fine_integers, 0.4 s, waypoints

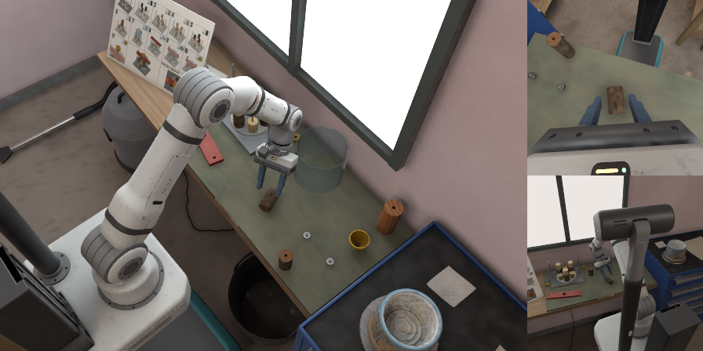R 508 -14 85, -45 -23 -86, -36 93 -6, 49. Base. Camera 8 -555 1285, 36 41 -84, 75 -66 0
50810,-1417,8535,4556,-25845,2106,4929,0,0,0

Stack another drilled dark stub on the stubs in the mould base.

50942,-1689,3433,4743,-25664,2301,4929,-1,0,0
